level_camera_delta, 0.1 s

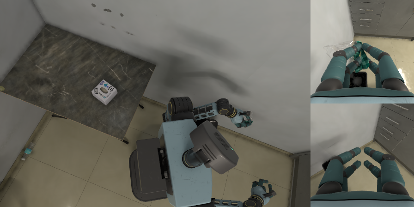R 669 1090 -25, 71 53 47, 55 0 -83, 6, tips 18 -11 131, 19 11 131, -19 11 131, -19 -11 131. L 619 1082 312, 81 53 -24, -28 0 -96, 0, tips 20 6 132, 19 -8 133, -19 -5 133, -19 9 133. Base. Camera 2024, 7 93 36, 100 -8 0

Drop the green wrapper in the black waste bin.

R500500500500500500499t500500500i500500500m500500500r500500500 L500500500500500500500t499475485i500537475m500535476r500466476
